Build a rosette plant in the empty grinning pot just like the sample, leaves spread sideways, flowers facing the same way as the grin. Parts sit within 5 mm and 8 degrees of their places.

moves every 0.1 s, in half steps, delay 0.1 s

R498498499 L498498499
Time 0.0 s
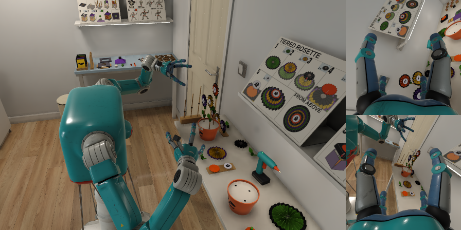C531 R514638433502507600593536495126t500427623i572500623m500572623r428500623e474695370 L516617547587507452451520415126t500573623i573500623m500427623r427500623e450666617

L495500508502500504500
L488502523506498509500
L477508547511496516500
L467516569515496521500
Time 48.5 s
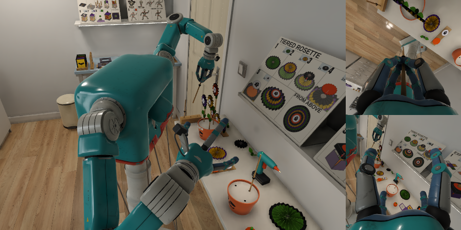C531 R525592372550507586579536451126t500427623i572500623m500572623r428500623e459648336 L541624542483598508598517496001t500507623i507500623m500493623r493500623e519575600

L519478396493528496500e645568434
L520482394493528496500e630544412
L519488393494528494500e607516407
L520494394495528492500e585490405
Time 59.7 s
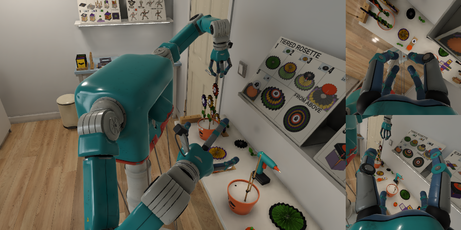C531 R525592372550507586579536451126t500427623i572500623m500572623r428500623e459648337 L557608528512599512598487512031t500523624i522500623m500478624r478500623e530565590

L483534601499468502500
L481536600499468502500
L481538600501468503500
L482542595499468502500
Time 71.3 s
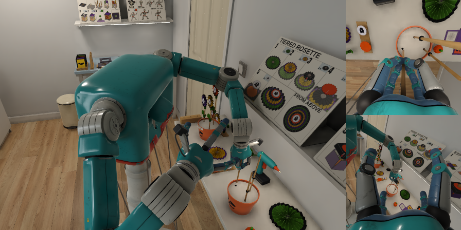C531 R525592372550507586579536451126t500427623i572500623m500572623r428500623e459648336 L575684445514599504585490448001t500506624i507500623m500491623r492500623e564611513

Lt499493496m498511494
Lt499493496m498511494
Lt499493496m498511494
Lt499493496m498511494
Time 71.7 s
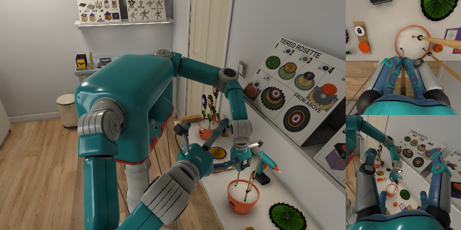C531 R525592372550507586579536451126t500427623i572500623m500572623r428500623e459648336 L575684445514599504585490448001t500506623i507500623m500492623r492500623e564611513

Lt499493496m498511494
Lt499493496m498511494
Lt499493496m498511494
Lt499493496m498511494
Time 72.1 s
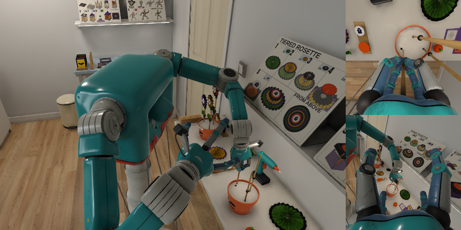C531 R525592372550507586579536451126t500427623i572500623m500572623r428500623e459648336 L575684445514599504585490449001t500506623i507500623m500492623r492500623e564611513

Lt499493496m498511494
L497498501t499493496m498511494
L498502503t499493496m498511494
L498506503t499493496m498511494
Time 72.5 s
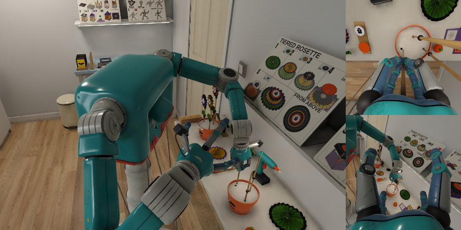C531 R525592372550507586579536451126t500427623i572500623m500572623r428500623e459648336 L575684445514599504585490449001t500506623i507500623m500492623r492500623e564611513

L497508505t499493496m498511494
L497506505t499493496m498511494
L497506505t499493496m498511494
L498506503t499493496m498511494
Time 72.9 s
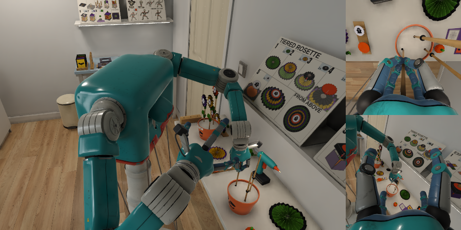C531 R525592372550507586579536451126t500427623i572500623m500572623r428500623e459648336 L575686446514599504585490449001t500506623i507500623m500492623r492500623e564612513

L498508503t499493496m498511494
L498508503t499493496m498511494
L498508503t499493496m498511494
L499508502t499493496m498511494
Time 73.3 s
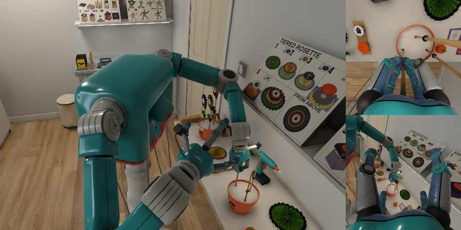C531 R525592372550507586579536451126t500427623i572500623m500572623r428500623e459648336 L574689447514599504585490449001t500506623i507500623m500492623r492500623e564613514

L497508501t499493496m498511494
L497508501t499493496m498511494
L499506502t499493496m498511494
L499506502t499493496m498511494
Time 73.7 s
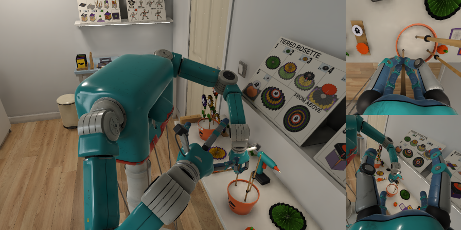C531 R525592372550507586579536451126t500427623i572500623m500572623r428500623e459648336 L574691447514599504585490449001t500506623i507500623m500492623r492500623e564615513

Lt499493496m498511494
L498500499t499493496m498511494
Lt499493496m498511494
Lt499493496m498511494
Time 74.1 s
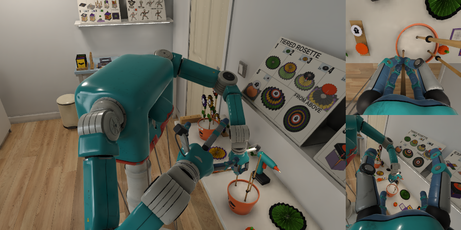C531 R525592372550507586579536451126t500427623i572500623m500572623r428500623e459648336 L574692447514599504585490449001t500506623i507500623m500492623r492500623e563615513

L499498502t499493496m498511494
L499504502t499493496m498511494
L499514502t499493496m498511494
L497520501t499493496m498511494
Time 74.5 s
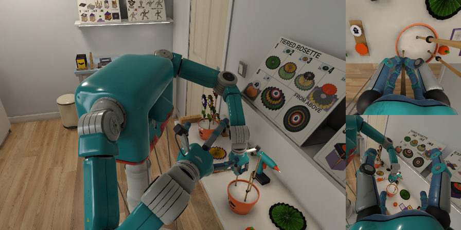C531 R525592372550507586579536451126t500427623i572500623m500572623r428500623e459648336 L574694447514599504585490449001t500506623i507500623m500492623r492500623e563616513

L497522501499500502500t499493496m498511494
L499522502498500503500t499493496m498511494
L499524502t499493496m498511494
L498520499499500502500t499493496m498511494
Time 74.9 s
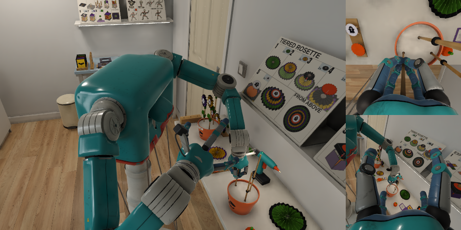C531 R525592372550507586579536451126t500427623i572500623m500572623r428500623e459648336 L575699447513599503585491449001t500506623i507500623m500492623r492500623e562619513

L498514499t499493496m498511494
L497510501t499493496m498511494
L497508501t499493496m498511494
Lm498511494
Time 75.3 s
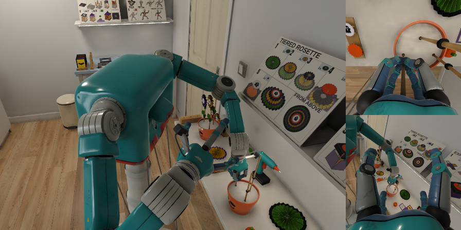C531 R525592372550507586579536451126t500427623i572500623m500572623r428500623e459648336 L575702447512599503585491449001t500506623i507500623m500492623r492500623e561621512

Lt499492495i492499496m498512493r510499494
Lt499491495i491499495m498514492r511499494
Lt499490494i489499494m498515491r513499493
L500498500t499490494m498515491
Lt499490494m498514491
Lt499490494m498514491
L497498501t499490494m498514491
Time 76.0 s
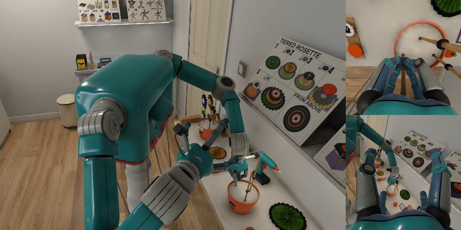C531 R525592372550507586579536451126t500427623i572500623m500572623r428500623e459648336 L575702447512599503585491449001t500506623i507500623m500492623r492500623e561621512

Lt499490494m498514491
L500498500t499490494m498514492
Lt499490494m498514492
Lt499490494m498514492
Li490500494r512500493
Lt500493496i493500496m500511494r509500495
Lt500498498i498500498m500504498r503500498
Lt500502500i502500500m500499500r499500500
Lt500503500i503500500m500498500r497500500
Lt500504500i504500500m500497500r497500500
Lt500504500i505500500m500496500r496500500
